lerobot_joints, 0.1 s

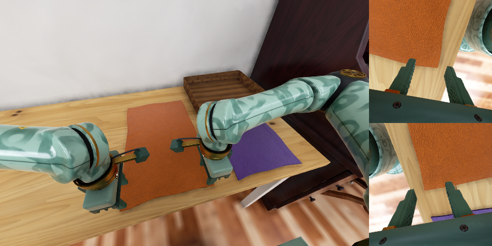R joints 103 39 -92 138 121 -107 44, 354 -126 858, -1 1 -100, 100 -2 -1, 48. L joints 115 35 -104 137 117 -93 38, 355 113 856, 0 -1 -100, -100 1 0, 48. Torso joints 205. Base. Head -14 46. Camera 206 -20 1238, 68 -17 -72, -25 -97 0
{"right_j1.pos": 102.8, "right_j2.pos": 39.3, "right_j3.pos": -91.9, "right_j4.pos": 138.0, "right_j5.pos": 121.4, "right_j6.pos": -107.5, "right_j7.pos": 44.0, "right_grip.pos": 44, "left_j1.pos": 115.1, "left_j2.pos": 34.7, "left_j3.pos": -104.3, "left_j4.pos": 136.9, "left_j5.pos": 117.3, "left_j6.pos": -93.0, "left_j7.pos": 38.1, "left_grip.pos": 44, "t1.pos": 204.7, "forward.pos": 0.0, "left.pos": 0.0, "turn_left.pos": 0.0, "pan.pos": -14.3, "tilt.pos": 45.8}

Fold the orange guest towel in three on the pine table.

{"right_j1.pos": 99.0, "right_j2.pos": 39.5, "right_j3.pos": -93.3, "right_j4.pos": 137.5, "right_j5.pos": 116.3, "right_j6.pos": -106.8, "right_j7.pos": 43.2, "right_grip.pos": 44, "left_j1.pos": 111.6, "left_j2.pos": 34.4, "left_j3.pos": -106.1, "left_j4.pos": 136.6, "left_j5.pos": 112.3, "left_j6.pos": -92.2, "left_j7.pos": 38.6, "left_grip.pos": 44, "t1.pos": 204.6, "forward.pos": 0.2, "left.pos": 0.0, "turn_left.pos": 0.0, "pan.pos": -14.2, "tilt.pos": 45.8}
